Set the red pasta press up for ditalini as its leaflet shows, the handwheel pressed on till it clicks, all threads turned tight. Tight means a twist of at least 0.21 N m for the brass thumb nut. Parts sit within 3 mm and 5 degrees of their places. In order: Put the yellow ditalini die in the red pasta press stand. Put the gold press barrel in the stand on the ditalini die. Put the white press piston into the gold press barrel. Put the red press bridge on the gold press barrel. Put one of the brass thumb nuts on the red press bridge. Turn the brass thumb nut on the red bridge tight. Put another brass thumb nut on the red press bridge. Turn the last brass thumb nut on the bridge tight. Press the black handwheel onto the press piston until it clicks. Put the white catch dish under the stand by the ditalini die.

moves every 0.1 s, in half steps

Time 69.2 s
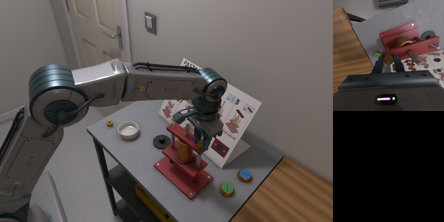C540 R529641377501600500457500590029e449566342

R500498500504612500500
R500498500504612500500
R500498500504612502500
R500498500504610502500
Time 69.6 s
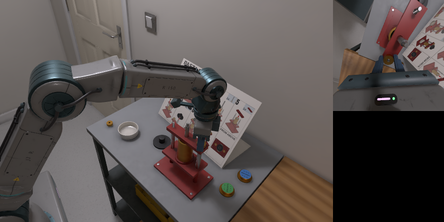C540 R529641378501600501534499594029e447566346

R500498500504610502500e495500511
R500500500504612500500
R500500498504612500500
R500500498502612500500
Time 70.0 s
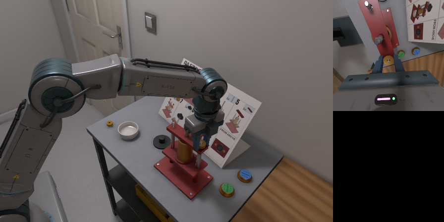C540 R529641378501600501591498542029e446566349

R500498498502610500500
R500498498502612500500
R500500498504612502500
R500500500504612502500
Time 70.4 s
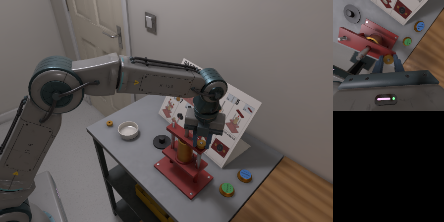C540 R529641378501600502594500465027e444567353

R502500500502604500500
R502500500500568500500
R502500500500530500490
R500500498500508500490
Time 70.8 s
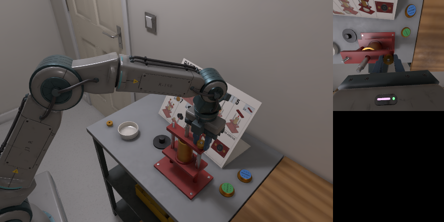C540 R529641378502600502573500432029e444567355

R500500498500502498490
hold
hold
R500500498500530500500
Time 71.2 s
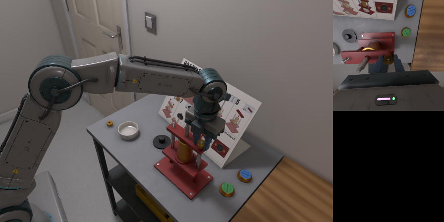C540 R529641378502600502572500431029e443567355

R500500498500556502500
R502500500500546500500
R502500500500520500500
hold
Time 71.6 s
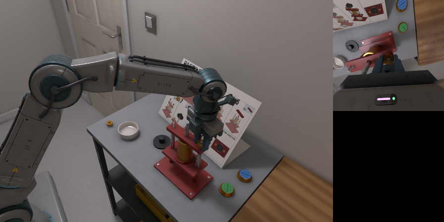C540 R529641378502600501553500415029e443567357

hold
R502500500500500500511
hold
hold
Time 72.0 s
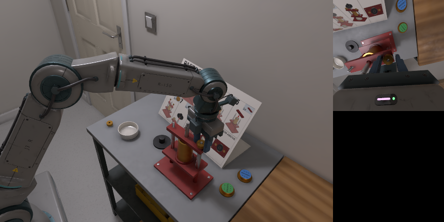C540 R529641377502600501552500415040e443567357

hold
R498496500
R498476498500498500500
R493452495500490500500
R474440485500458500500
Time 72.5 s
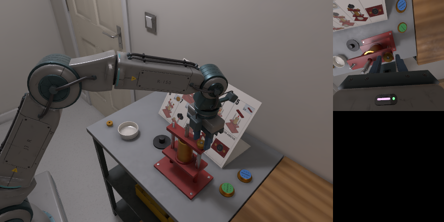C540 R529637377502600501555500416040e442566356

R453444473500422500500
R439454472500400500500
R433466479500392500500
R431478493500390500500
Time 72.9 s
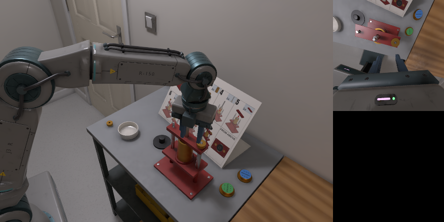C540 R518627372501600502594500465040e432559347

R430488501500390500500
R429500513498390500500
R428512523498390500500
R427522536498390502500
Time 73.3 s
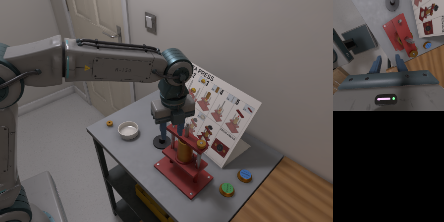C540 R503626375500600502591499541040e422554340

R426530542500390502503
R425542554500392500500
R426550560500394500500
R428554566500400500500
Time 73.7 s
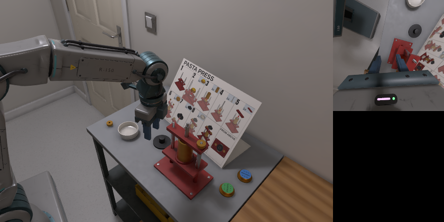C540 R488635385498600501536500593043e417552339

R433556569500406500500
R435558571500410500500
R437560573500412500500
R439560573500414500500
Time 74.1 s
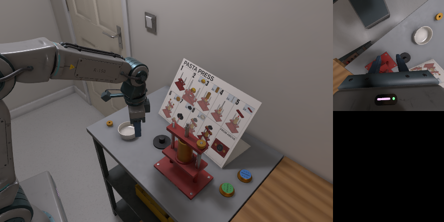C540 R476645398498600499479500598043e417553343

R439558573500414500500
R439556575500412500500
R441556576500412500500
R442554578502410500500
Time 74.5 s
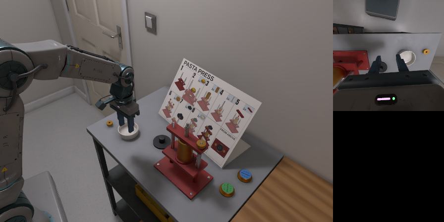C540 R462658415499600498421501561043e420556352

R442554580502410500503
R442552582502410500500
R442550584500410500500
R444548584500410500500
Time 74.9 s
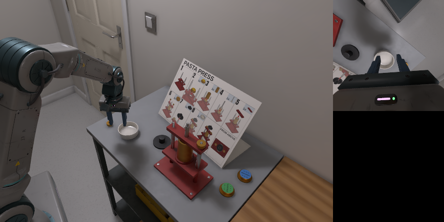C540 R450669432500600498400500501046e425562363

R444548584502410500500
R446546586502410502500
R452540581502416502500
R463530566502432500500
